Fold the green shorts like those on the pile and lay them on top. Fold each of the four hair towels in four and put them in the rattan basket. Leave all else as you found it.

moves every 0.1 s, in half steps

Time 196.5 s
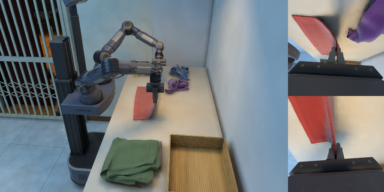C532 R516716578499600493599500490004e455635539 L526716675494579439600500490004e464641744

R500498498
hold
L498498498
hold
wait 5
R480502498499492494500 L476502499499494494500
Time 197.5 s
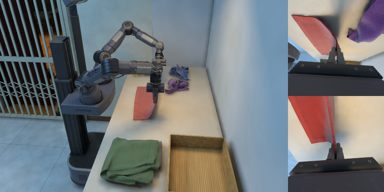C532 R516716578499600493599500490004e455635539 L526716675494579439600500490004e464641744

R461506496499486488500 L453506497498486486500
R449508496498488484500 L441508498498488482500e440474525
R449512498498494486500 L443512498498496482500
R455516497498498486500 L447516498498500482500
R457520495498500486500 L447518498498500482500
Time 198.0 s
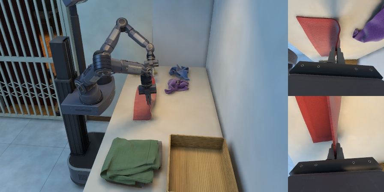C532 R505719577512599492599488497004e444629536 L513719675509577437599486497004e451635749

R457520495498500486500e465484494 L449520498498500482500
R457522497498500484500e469486495 L451524497498500482500
R461524496498500484500 L455524497498500484500
R463526496498500486500 L456526499498500484500
R465530496498500486500 L458530499498500482500
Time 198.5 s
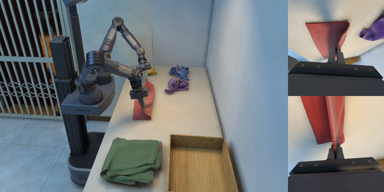C532 R495726576524597490597475497003e436625536 L501726674521574436596471497004e442636754

R468530498500500484500 L462532498498500482500
R470532497500500484500 L466532498498500482500
R472534499498500486500 L470534497500500482500
R478536498498500486500 L474534499500500482500
R480536498498500486500 L476536499498500482500
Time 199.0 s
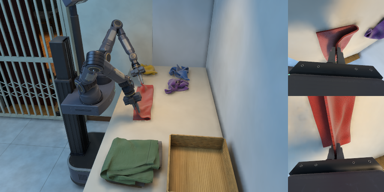C532 R488735576536592489593463497003e437626535 L493735674532569435590456498004e439643760

R482536498498500484500 L480536500498500482500
R486534500498500484500 L484534500498500484500
R494520501 L490520499501500490500
R498506500500500496500
L498500500
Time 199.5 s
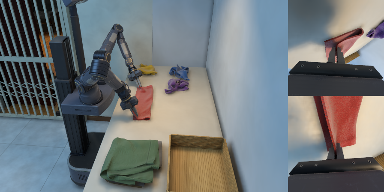C532 R486741576545589488589455498003e442634530 L490741674539565435585447498004e439652764

hold
hold
hold
R498498498 L489498505
R496498498500500500519 L481498510498500500518
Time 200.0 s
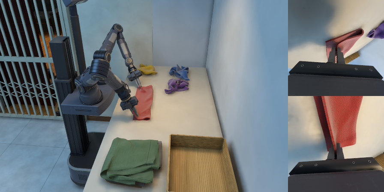C532 R486741576545589488589455498003e442634530 L488741675539565435585447498004e438652764

L485498510
R496500500
R498500500
hold
hold
hold
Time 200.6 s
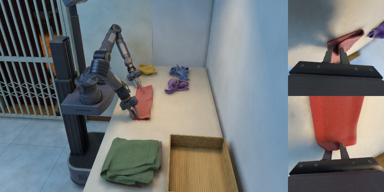C532 R485741576545589488589455498022e442634530 L487741675539564434585447499022e435653766

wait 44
L496500500
R494498501 L494500501
L492498501
R492498499 L492498501
R484494498501500508500 L487494509503500508500
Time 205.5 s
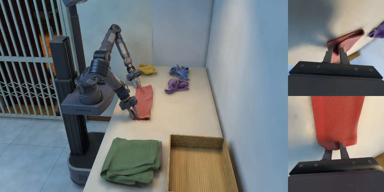C532 R484741576544589488589455498022e441634530 L486741676539565434585448499022e433653766

R472488499502500518500 L480488518502500514500
R468484500503500524500 L474484523502500518500
R468482500503500524500 L475482525502500520500
R479472494503500524500e466462522 L482472522502500520500e468460485
R491462493503500526500e462464520 L492460517502500520500e470460483
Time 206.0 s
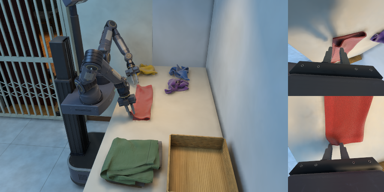C532 R478736575525596490597474497022e434623536 L481736682527571436593462498022e426644763

R497454492503500526500e464472516 L494454515502500520500e475456479
R497454494503502524503 L495456513502502518503
R500466496504512516500 L500468504507512507500
R504476502505524506505 L508482497512524499505
R506484503504530502500 L511490493515532492500
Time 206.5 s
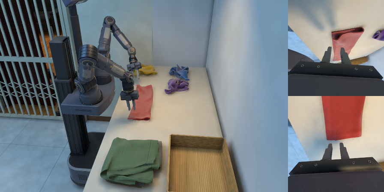C532 R478727574511599492598488485026e428618539 L482728683514578439594471485027e424634758

R506484503502532502508 L511490495515532492503
R506482503502532502500 L513490494515532492500
R506482503504530500503 L513490494515532490503
R507482505504530500500 L513490493515532490500
R507482505504532500503 L511490495515530492503
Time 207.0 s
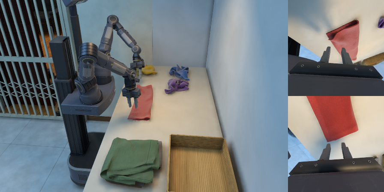C532 R481723576508599492590489459037e428617541 L486726682504585447583468455037e433631754

R508482503504532502500 L513490494515530492500
R506484503502530502503 L514490496515530492503e529500491
R509482505502530500500 L513490494515532492500
R507482505504532500503 L514490496515532492503
R506482503504530502500 L514490496515530492500
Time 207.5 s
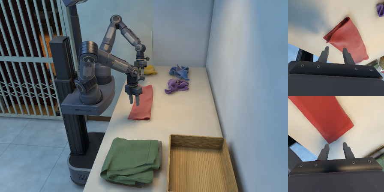C532 R483718577505600493575492434042e428615543 L490723681497591459565471430043e441630750

R506484503504532502503 L514490496515532490503
R508484503504530502500 L513490494515532492500
R508482503504532500503 L513490494515532492503
R507482505502530500500 L516490496515530492500
R507482505502530500503 L516490496515530492503
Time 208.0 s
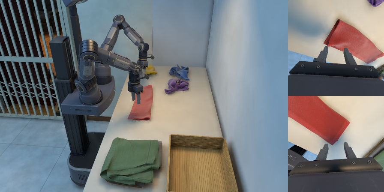C532 R485714578503600495554494416052e428614545 L494721680494596474540478411052e448629746

R507482505504530502500e502502498 L516488496515530492500e527504487
R508482503504532502503 L514488496515532492503e527506487
R506484503504530502500 L516488496515532492500e527504485
R509482505502532500503 L516488496515532490503e526500481
R507482505502530500500 L516490496515530490500e524500481
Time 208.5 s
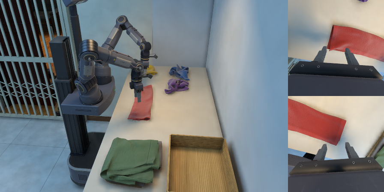C532 R488710579501600497529497404057e428614545 L498718679496599488512489401058e455630742

R509482505504530500500 L516490496515530492500
R508482503504532502500 L518488496515532492500
R506484503502530502500 L516488496515528492500
R502490504502518500500 L510492497510518495500
R500496502502506500503 L502496500504506498503
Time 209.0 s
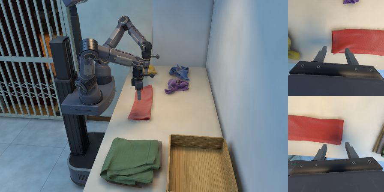C532 R490706580500600500507500400057e428613547 L502716678500600500490500400058e460629737

hold
R498498500500500500500 L498498500500500500500
hold
hold
hold
R481528496502504500494 L494518501496500500500
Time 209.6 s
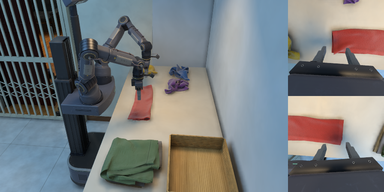C532 R490706580500600500507500400060e428613546 L502716678500600500490500401061e460629737

R467558490504510500488 L490538501492500501497
R458572486506512499500 L486548504490500501500e506528521
R458570488508512499483 L488546503490500499500e506528521
R456572489508512499500 L488546503490500499500e506528521
R460570488506512499491 L488544501490500501497
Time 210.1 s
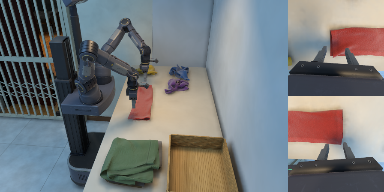C532 R480724577501600506497506400043e428615544 L500727678500600492490492401058e461635742

R460570488506512499500 L488544501490500501500
R462570488506510499500 L490548503492500501500
R473568493504506500500 L492556503
R490562497e544536481 L496558500498500500500e525538505
R498544500 L498542498e519532506
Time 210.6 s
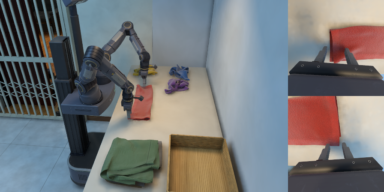C532 R473742575501600509490510401038e436621539 L498741679498599487490486401055e465643745

R498524500 L498524500
R498514500 L498514500
R498512498 L498510500
R500506498 L500506500
hold
